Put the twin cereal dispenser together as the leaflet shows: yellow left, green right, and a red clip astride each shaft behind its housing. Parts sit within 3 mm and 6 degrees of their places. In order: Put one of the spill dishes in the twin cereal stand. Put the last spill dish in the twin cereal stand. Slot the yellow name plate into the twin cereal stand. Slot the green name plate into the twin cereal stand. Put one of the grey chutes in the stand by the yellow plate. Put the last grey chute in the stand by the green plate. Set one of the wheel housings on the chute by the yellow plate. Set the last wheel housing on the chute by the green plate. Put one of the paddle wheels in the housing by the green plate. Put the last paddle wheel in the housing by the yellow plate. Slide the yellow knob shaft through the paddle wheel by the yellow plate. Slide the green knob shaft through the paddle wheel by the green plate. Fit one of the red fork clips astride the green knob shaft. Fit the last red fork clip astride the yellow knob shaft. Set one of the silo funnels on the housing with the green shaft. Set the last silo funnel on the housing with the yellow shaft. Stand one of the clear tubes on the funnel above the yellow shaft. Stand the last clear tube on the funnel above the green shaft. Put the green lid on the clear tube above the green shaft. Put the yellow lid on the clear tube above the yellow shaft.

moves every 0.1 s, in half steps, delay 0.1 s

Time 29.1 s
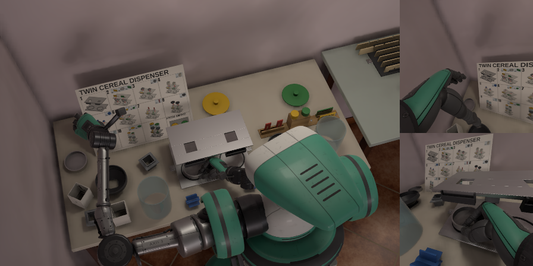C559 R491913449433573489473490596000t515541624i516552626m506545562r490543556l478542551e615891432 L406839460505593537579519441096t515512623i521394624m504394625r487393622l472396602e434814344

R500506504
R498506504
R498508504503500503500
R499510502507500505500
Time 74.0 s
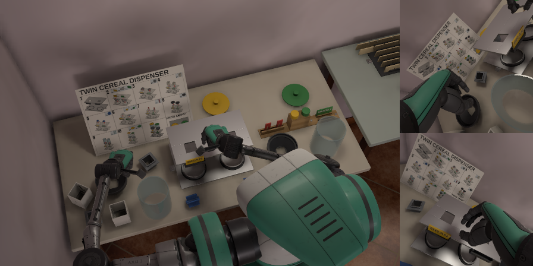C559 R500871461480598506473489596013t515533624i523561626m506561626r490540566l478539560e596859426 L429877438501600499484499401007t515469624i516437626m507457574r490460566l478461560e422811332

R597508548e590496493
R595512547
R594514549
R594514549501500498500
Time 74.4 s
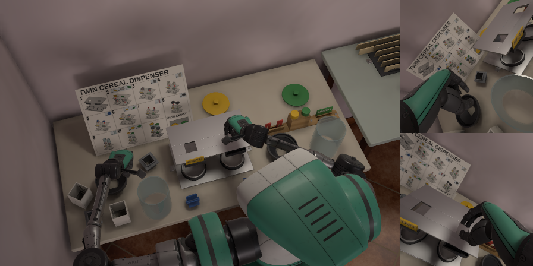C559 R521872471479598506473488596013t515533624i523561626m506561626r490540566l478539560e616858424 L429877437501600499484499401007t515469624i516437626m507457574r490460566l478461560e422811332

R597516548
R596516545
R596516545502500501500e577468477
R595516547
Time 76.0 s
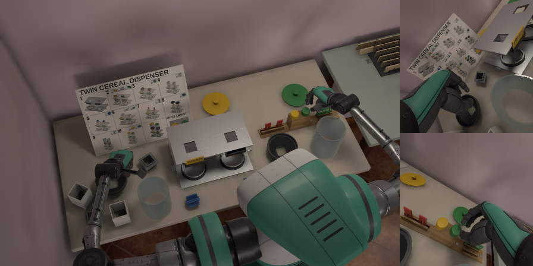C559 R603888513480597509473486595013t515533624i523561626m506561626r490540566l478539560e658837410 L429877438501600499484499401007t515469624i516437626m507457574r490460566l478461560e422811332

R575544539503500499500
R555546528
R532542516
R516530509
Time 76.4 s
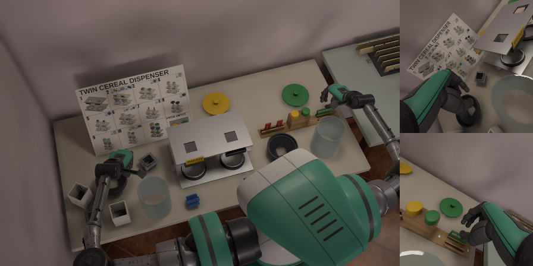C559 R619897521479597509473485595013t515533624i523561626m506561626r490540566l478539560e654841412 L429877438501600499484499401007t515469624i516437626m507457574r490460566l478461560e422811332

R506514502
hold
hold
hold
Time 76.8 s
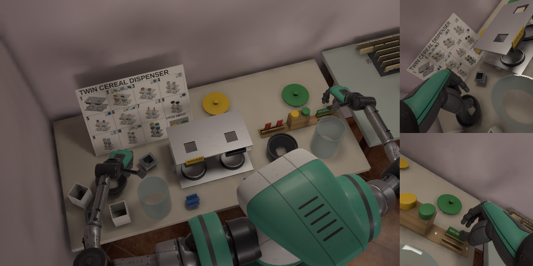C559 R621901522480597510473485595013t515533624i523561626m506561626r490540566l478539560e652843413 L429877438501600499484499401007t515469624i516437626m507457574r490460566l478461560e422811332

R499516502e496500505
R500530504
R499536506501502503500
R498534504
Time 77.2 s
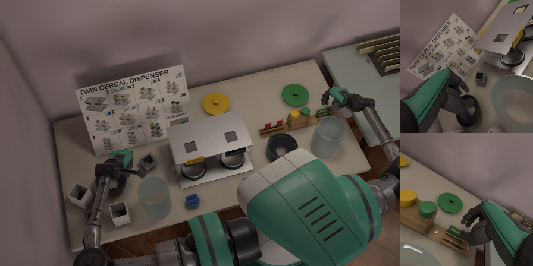C559 R621904522480598510473485595013t515533624i523561626m506561626r490540566l478539560e651843414 L429877437501600499484499401007t515469624i516437626m507457574r490460566l478461560e422811332

R500528500
R500520500
R500510500
hold
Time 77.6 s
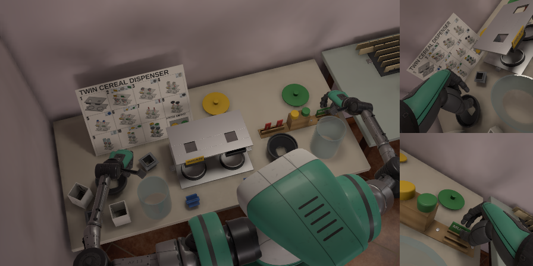C559 R621911523479597510474484595013t515533624i523561626m506561626r490540566l478539560e648846415 L429877438501600499484499401007t515469624i516437626m507457574r490460566l478461560e422811332

hold
Rt500505500i500494500m500494500
hold
Rt500505500i500493500m500494500
Rt500505500i500493500m500494500
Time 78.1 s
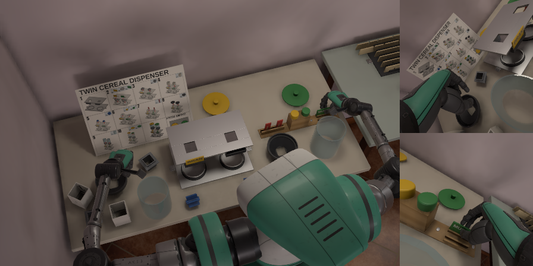C559 R621911523479597510474484595005t515536625i523557626m506557626r490540566l478539560e648846415 L429877438501600499484499401007t515469624i516437626m507457574r490460566l478461560e422811332

Rt500502499i500496499m500497499
Rt501510496i499495497m500496497r500500499l501500499
Rt502520492i498492496m499493495r500500497l501500497
Rt503527488i497489495m499490494
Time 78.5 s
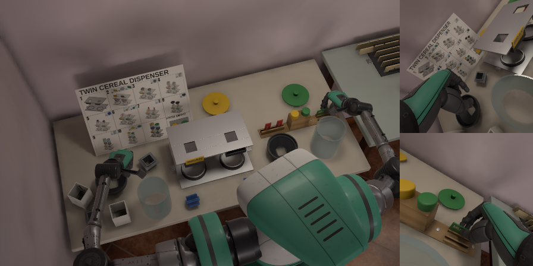C559 R621911523479597510474484595001t515537625i524553626m506553625r490540566l479539559e648846415 L429877437501600499484499401007t515469624i516437626m507457574r490460566l478461560e422811332

Rt503525489i497488495r500500497l501500497
R500490500m499489494r500500497l501500498
R500472500i497487494l500500498
R499452497r500500497l500500498
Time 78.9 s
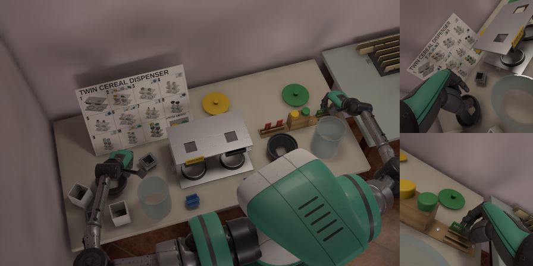C559 R621910523479597510474485595000t515540624i524553625m506553625r490540562l479539556e648846415 L429877438501600499484499401007t515469624i516437626m507457574r490460566l478461560e422811332

R496440494
R490428487i497488495r500501497l500501498
R480416476500498500500
R467412464
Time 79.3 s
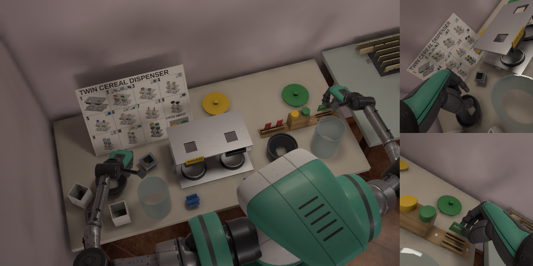C559 R620898522479597510474484595000t514540624i524553625m505553625r490540559l479540553e654841412 L429877438501600499484499401007t515469624i516437626m507457574r490460566l478461560e422811332

R456414455502500501500r500501498l500501498
R444422452
R433434449
R424446448r500502499
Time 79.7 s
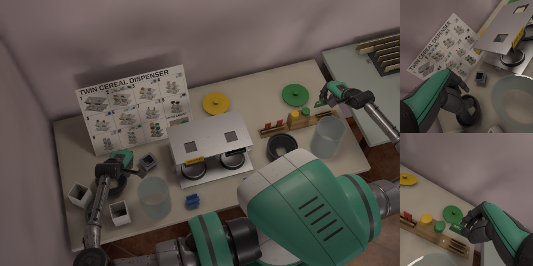C559 R611880513479597512474483595000t514540624i523553625m505553625r490541557l478541551e662830407 L429877437501600499484499401007t515469624i516437626m507457574r490460566l478461560e422811332

R417456449
R412466447502498501500
R409474448
R407482447
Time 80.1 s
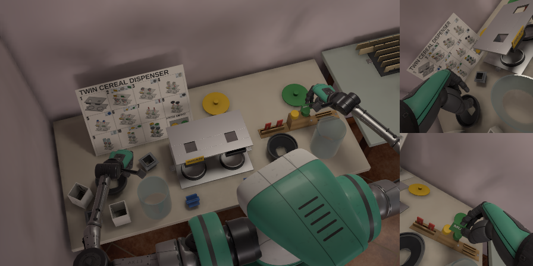C559 R593870502479597513474482595000t514540624i523553625m505553625r490543556l478541551e664827406 L429877438501600499484499401007t515469624i516437626m507457574r490460566l478461560e422811332

R405488448e476534520
R407490447502500501500e472540520
R407494447e462548523
R406500445501500503500
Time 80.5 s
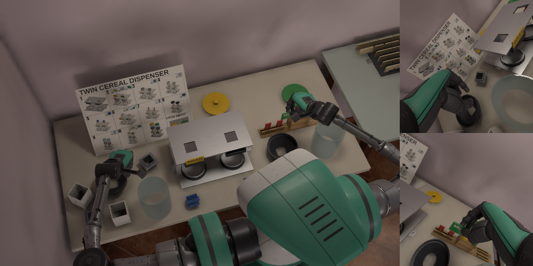C559 R573867491479597514474481594000t514540624i523553625m505553625r490543556l478541551e659834410 L429877438500600499484499401007t515469624i516437626m507457574r490460566l478461560e422811332

R407500443
R410504442502500501500
R410504442502500501500
R409506443
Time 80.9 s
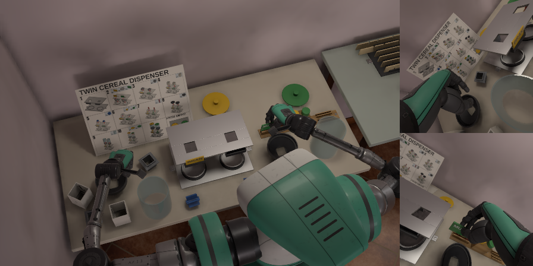C559 R554867478478596515474479594000t514540624i523553625m505553625r490543556l478541551e648846415 L429877438501600499484499401007t515469624i516437626m507457574r490460566l478461560e422811332

R408508445502500501500
R411510449e421538521
R419516455i497487494l500501500e428532515
R440524468e446526505
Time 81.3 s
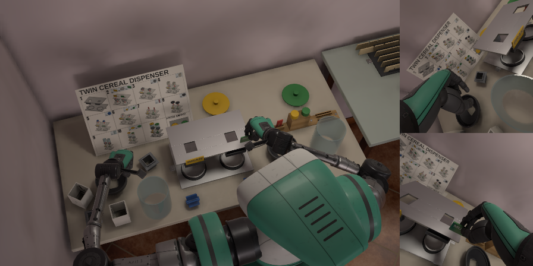C559 R534869467478596516474478594000t514540624i523553625m505553625r490543556l478541551e631856419 L429877438500600499484499401007t515469624i516437626m507457574r490460566l478461560e422811332

R465530481e471518496
R485526489
hold
R498504499
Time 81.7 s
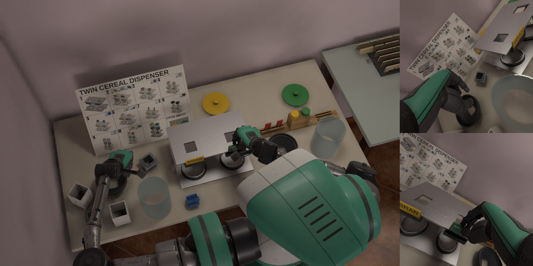C559 R525874462478596517474478594000t514540624i523553625m505553625r490543556l478542551e624861419 L429877438501600499484499401007t515469624i516437626m507457574r490460566l478461560e422811332

hold
hold
hold
hold
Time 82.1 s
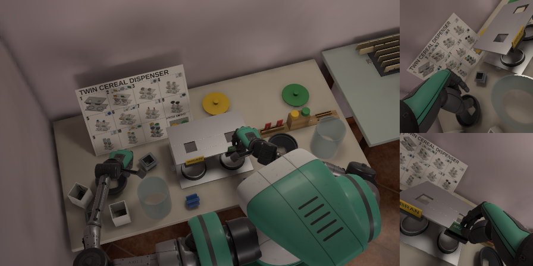C559 R525875462477596516474478594000t514540624i523553625m505553625r490543556l478542551e623861419 L429877438501600499484499401007t515469624i516437626m507457574r490460566l478461560e422811332

R502504501502502501500
R500508500
R499510502502502501500
R499510502
R499510502
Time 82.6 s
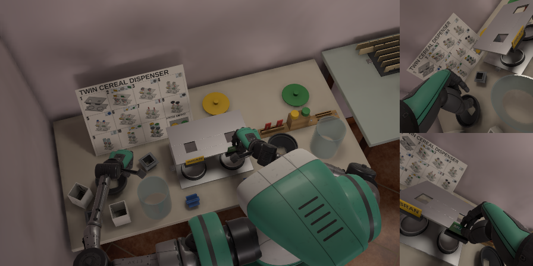C559 R525876462477596518475477594000t514540624i523553625m505553625r490543556l478542551e624861418 L429877438501600499484499401007t515469624i516437626m507457574r490460566l478461560e422811332

R498510504
R498510504
R499510502
R499510502498500499500
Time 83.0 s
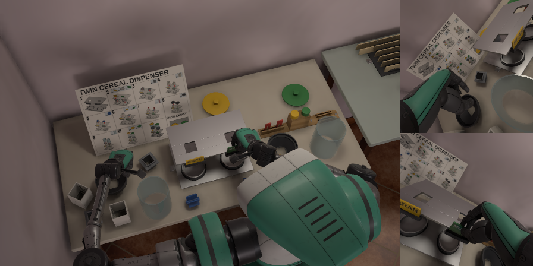C559 R524879463477596518476477594000t514540624i523553625m505553625r490543556l478542551e624862417 L429877438501600499484499401007t515469624i516437626m507457574r490460566l478461560e422811332

R502508501496500498500
R502506501494500499500
R501506503
R499504502496500498500
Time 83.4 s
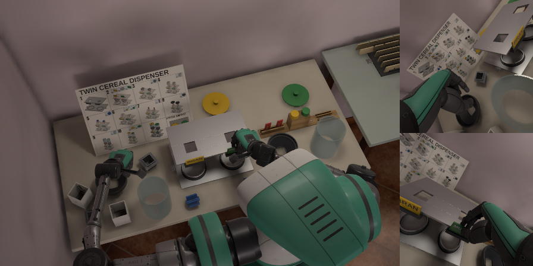C559 R524881463478596515476479595000t514540624i523553625m505553625r490543556l478542551e624862417 L429877438501600499484499401007t515469624i516437626m507457574r490460566l478461560e422811332

R500504500496500498500
R500504500496500498500
R500506500496500498500
R500508500
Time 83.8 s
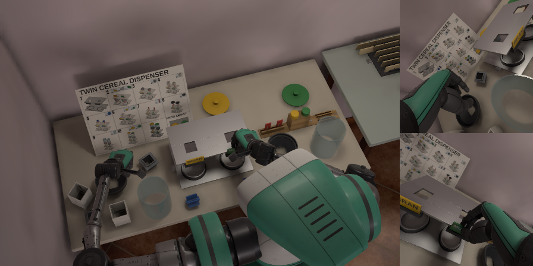C559 R524882463479597513475482595000t514540624i523553625m505553625r490543556l478542551e623862418 L429877438501600499484499401007t515469624i516437626m507457574r490460566l478461560e422811332

hold
hold
R500500500
hold
hold
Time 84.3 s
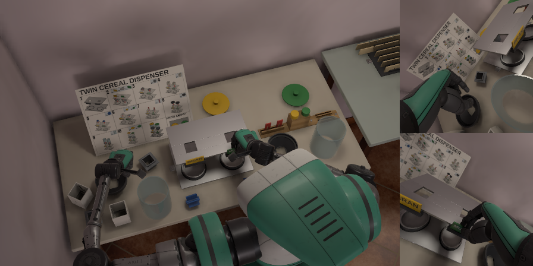C559 R524883463479597512475483595000t514540624i523553625m505553625r490543556l478542551e623862417 L429877438501600499484499401007t515469624i516437626m507457574r490460566l478461560e422811332

hold
Lt500501501i500498501m500500501
Lt500510502i500487502m499499511
Lt500525503i501473502m498487534
Lt500536500i504465499m498458547
Lt501532496i507473497m499446537
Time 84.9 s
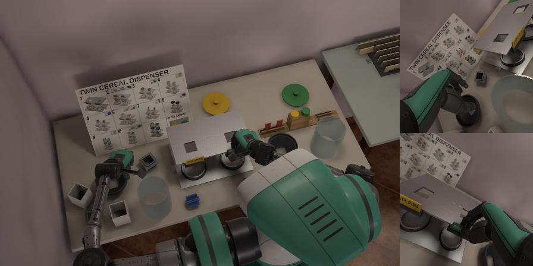C559 R524883463479597512475483595000t514540624i523553625m505553625r490543556l478542551e623862417 L429877438501600499484499401037t515486627i516417628m505451599r490460566l478461560e422811332

Li507484497m502452516
Lm502473502
Lt500503499
hold
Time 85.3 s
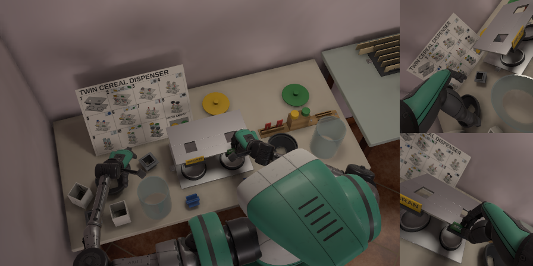C559 R524883463479597512475483595000t514540624i523553625m505553625r490543556l478542551e623862417 L429877438501600499484499401096t515511623i523396625m506395626r490460566l478461560e422811332

hold
hold
Rt502524489i497486494m501490495
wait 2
Rm499491496
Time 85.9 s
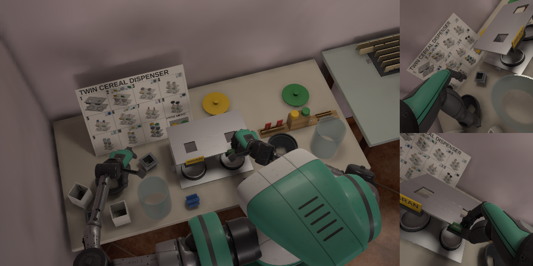C559 R524883463479597512475483595000t514540624i524553625m507553625r490543556l478542551e623862417 L429877438501600499484499401096t515512623i524396625m506394626r490460566l478461560e422811332

Rt502520492i497489495m498493497 Lt500492502i500502501m500502500
Rt500508498i499496499m499497499 L503504508500494500500t500487502i500507501m500508500
Rt500499500i500501500m500500499 L508508521499486502500t500484501i500511500m500512499
Rt500499500i500501500m501501500 L513514532497478501500t500488500i500510500m500511500
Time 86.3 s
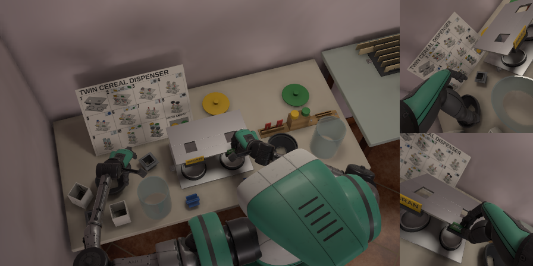C559 R524883463479597512475483595000t514539624i524553626m507554625r490543556l478542551e623862417 L429878439501600499487499401087t515502625i523402626m506399626r490460566l478461560e422812332

Rt500499499i500502499m501502499 L515516541499472502500t500490500i500509500m500512500
Rt500499500i500502500m500502500 L517520546499468502500i500511500m500512500
R502498501t500495500i500506500m500506500r500500501l500500501 L519524547500466500500t500493500i500510500m500512500
R502488501t500494500i500506500m499506500r500498504l501498503 L519526547502464501500i500497500m500499500
